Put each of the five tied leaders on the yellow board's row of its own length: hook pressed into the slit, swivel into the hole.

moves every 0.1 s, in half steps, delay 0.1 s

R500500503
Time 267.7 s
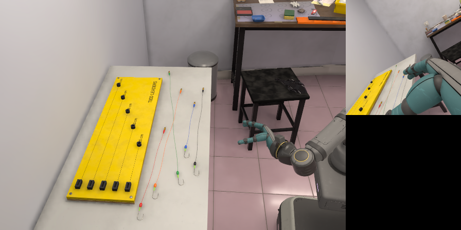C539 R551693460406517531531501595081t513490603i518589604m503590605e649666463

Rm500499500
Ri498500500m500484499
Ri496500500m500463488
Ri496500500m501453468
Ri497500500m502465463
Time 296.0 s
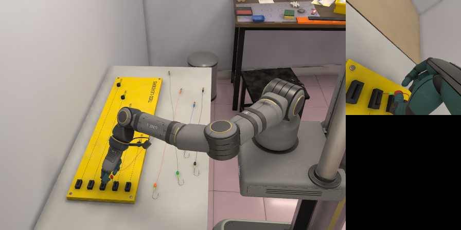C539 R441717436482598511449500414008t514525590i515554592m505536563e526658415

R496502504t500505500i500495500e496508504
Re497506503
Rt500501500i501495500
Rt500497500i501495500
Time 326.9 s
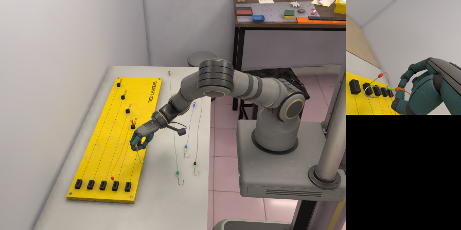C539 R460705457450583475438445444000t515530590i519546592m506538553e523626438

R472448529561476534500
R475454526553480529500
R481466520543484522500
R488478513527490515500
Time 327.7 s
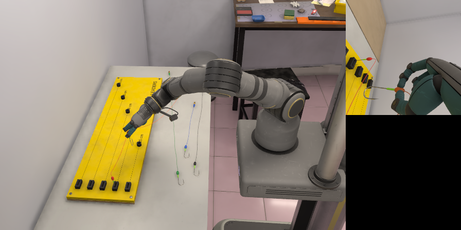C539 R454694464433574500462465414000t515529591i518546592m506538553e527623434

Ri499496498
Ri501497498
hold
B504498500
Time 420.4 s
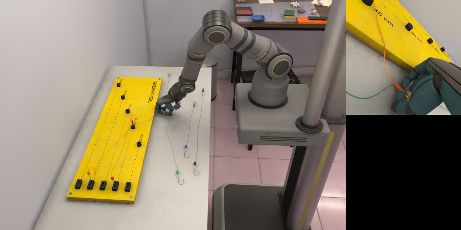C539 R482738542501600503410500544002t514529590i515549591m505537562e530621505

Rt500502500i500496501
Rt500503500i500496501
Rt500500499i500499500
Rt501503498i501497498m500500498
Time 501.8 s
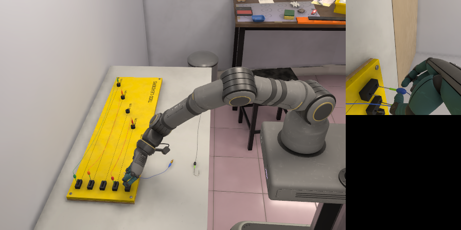C539 R452718434431573498494492401008t514524591i515553592m506536557e538633439

Rt500501500
R500498503501502499500
R499498501498510490500
R497496500497518477500
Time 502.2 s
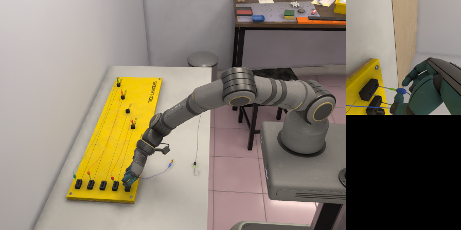C539 R452718434431573499494492401008t514525591i515554592m506536562e538633439

R497494500494530463500
R496492499493538452500
R496492499490544446500
R494490500492544445500
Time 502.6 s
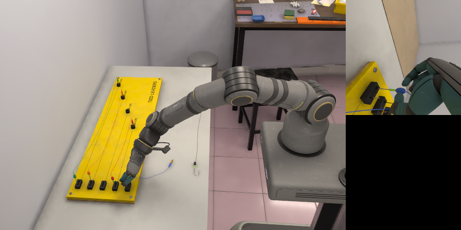C539 R452718434446584505478492403008t514525591i515554592m506536562e539632437

R493492502492542451500
R494494503494536458500
R497498503495524470500
R499498501
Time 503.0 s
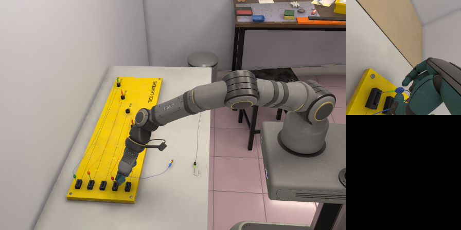C539 R452717434475596511454498411008t514525591i515554592m506536562e539634435

hold
hold
hold
hold
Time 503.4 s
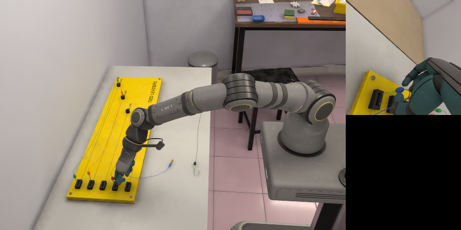C539 R452717434483598511449500414008t514525591i515554592m506536562e538635435

hold
R494500497
R489502495t500502500i500497500
Rt501504500i501495500
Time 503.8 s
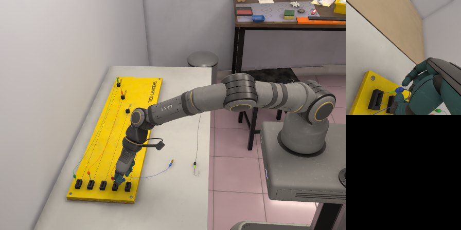C539 R452717434482598511449500414008t514525591i515554592m506536562e538636435

R494502497
Ri500495500
Ri500495500
Rt500502500i501495500
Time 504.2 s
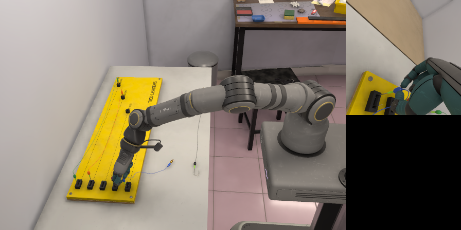C539 R451718433482598511449500414002t515529591i515549592m506536562e538637435

Rt500498500i501495500
Rt500502498i501497498
Rt501508496i501493496m500500498
Rt500505497i500497497
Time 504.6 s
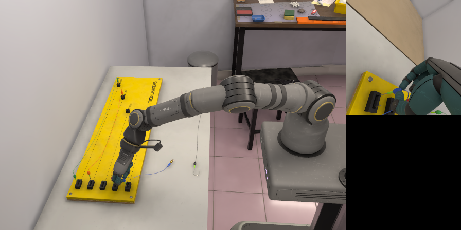C539 R451718433482598511449500414000t515528591i516545592m506536562e538637435

R501500501t500506497i500496497m500500497
R504500504t501507497i501495497
R506498506i501494497m500500498
R509500505t501508497
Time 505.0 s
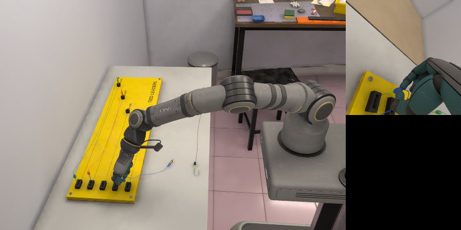C539 R451718433482598511449500414000t515529590i516545591m506537559e538637435

R509500505i502493496m500500498
R507502504t501509496i502492496
Rt501510495i501491495
hold
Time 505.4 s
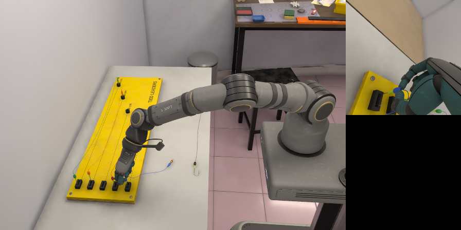C539 R452718434482598511449500414000t515529591i519545592m506537557e538636435

R500504503t501512494m500500499
Ri498490494
hold
Rt503513493i500489493m500501499
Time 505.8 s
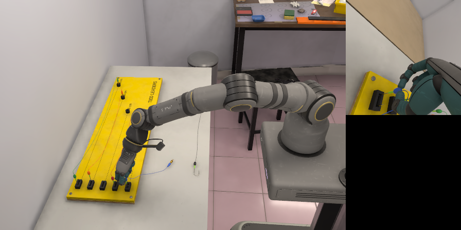C539 R452718434482598511449500414000t514529591i518545592m506537556e538636435

hold
Rt503514492i502487491
R499506501
R499510501t504515491m500500499
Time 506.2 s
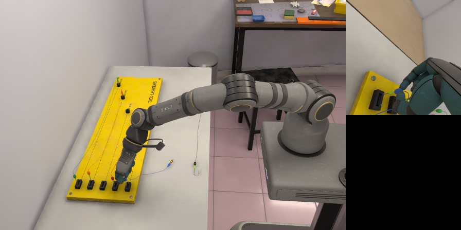C539 R452718434482598511449500414000t513529591i516545592m506538555e538636435

R500512503t504516491i503486490
R500516503
R500520503500500500500t504517490i504485489m500500499
R500522503
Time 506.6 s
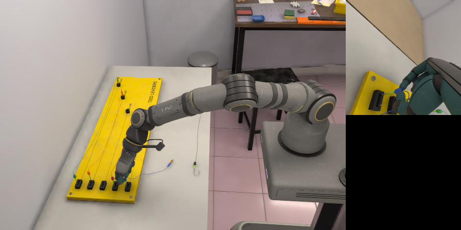C539 R452718434482598511449500414000t513529591i516546592m506538554e538636435

hold
hold
hold
hold
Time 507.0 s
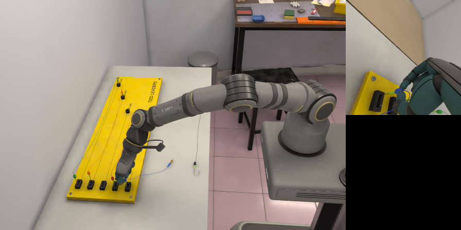C539 R452718434481598510449499414000t513529590i516546591m506538554e538636435

hold
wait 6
R500510503t503512495i502489494m500500499
R501502501t501503499i501497499m500500499
R500500500t500499500i500501500m500500501
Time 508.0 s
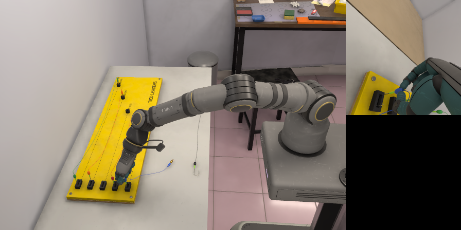C539 R452718434482598510449499414000t513529590i516546591m506538554e538636435

R500498500t500498500m500500501
R500488500t500497500i500503500
R501476501501500501500t500497500i499503500
R507460510506504508500t499496500i499504500
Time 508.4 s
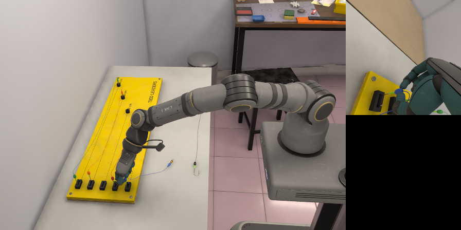C539 R452718434482598511449500414003t513527590i516547591m506538554e538636435

R516446521512510517500t500498500i499505500m500499503
R529440531523518531500t501500500m500500505e562418468
R543440536532526542500t502501500m499500505e580406463
R556448534539530549500m499500505e591416452
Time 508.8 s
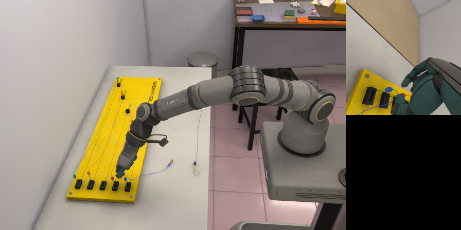C539 R454710436474595518445500417007t513525590i515552591m506537557e544627432

R563458536543534547500e595448425
R559468531539530540500
R544474526530526532500m500500501
R524480518519516521500m500500501
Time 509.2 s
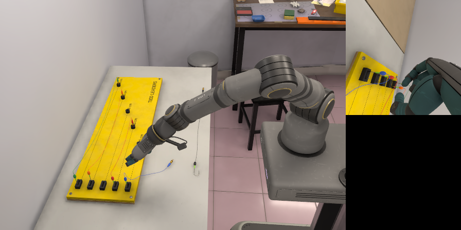C539 R462702442455578543431500427007t514526590i515554591m505537561e559616421

hold
hold
hold
hold
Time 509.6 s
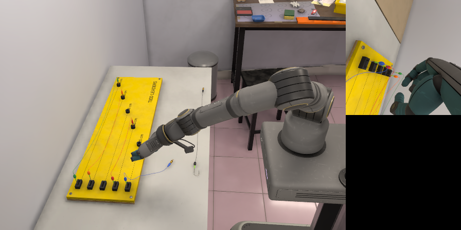C539 R466699445452570552426500432007t514526590i515554591m505537562e564619413

B501500500
B509500500
B523500500
B532500500
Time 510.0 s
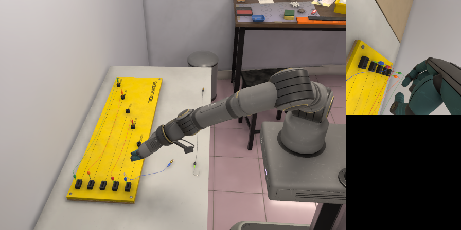C539 R465699445452570552426500432007t514526590i515554591m505537562e563619413

B530499500
R501498501 B518499500
hold
hold
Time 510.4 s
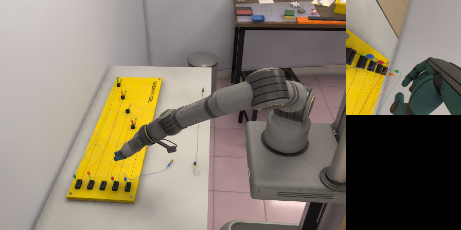C539 R452700446452570552426500432007t514526590i515554591m505537562e551619415

hold
hold
hold
hold
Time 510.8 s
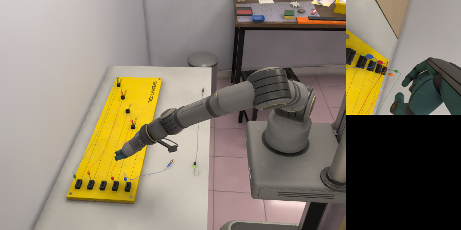C539 R453699446452570552426500432007t514526590i515554591m505537562e552619415

R500498500494508500500
R497500497490518502500
R496498493482536502500
R494500492473550502500
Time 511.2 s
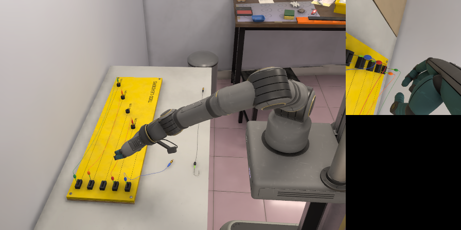C539 R453699446455572553422497437007t514526590i515554591m505537562e552619415

R493498490468560502500
R493498490463566504500
R493502487463570504500
R494508489462570502500
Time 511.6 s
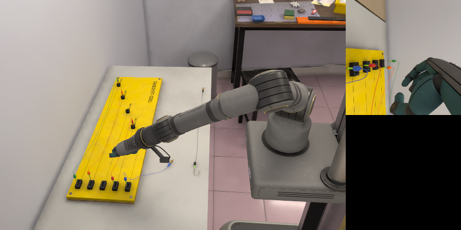C539 R452699444472581551406487470007t514526590i515554591m505537562e553620413

R493522490462570502500
R493536493462570502500
R493550493463570504500
R494560494463570504500
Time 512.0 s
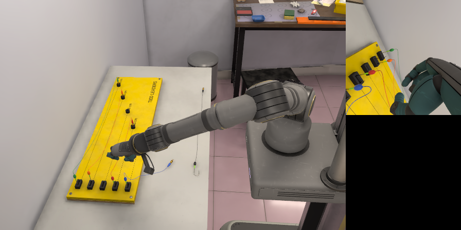C539 R451703441490591539402483514007t514526590i515554591m505537562e550625410

R496564493463570504500
R496566493462570502500
R496566496463568504500
R497562497466564503500
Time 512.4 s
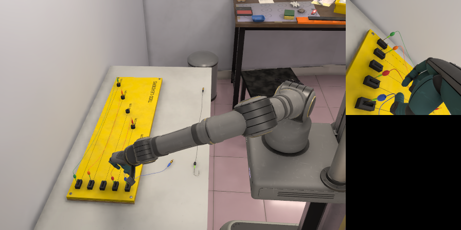C539 R451715439501598520417490555007t514526590i515554591m505537562e544635409

R499550499472550503500
R499540496479536502500t502499501
R496524496487520502500t504498502
Rt505498502
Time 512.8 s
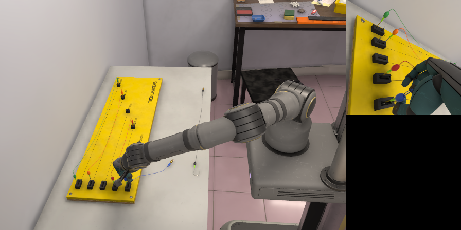C539 R451723439503600504437499577007t512526590i515554591m505537562e539641411

Rt502499501
hold
Rt500500499
Rt500501499
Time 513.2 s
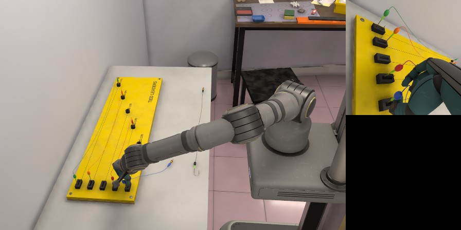C539 R451724438503600502439500579008t515525591i515554591m505537562e538642412

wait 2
R499498501
hold
Rt499500500
R500498503
hold
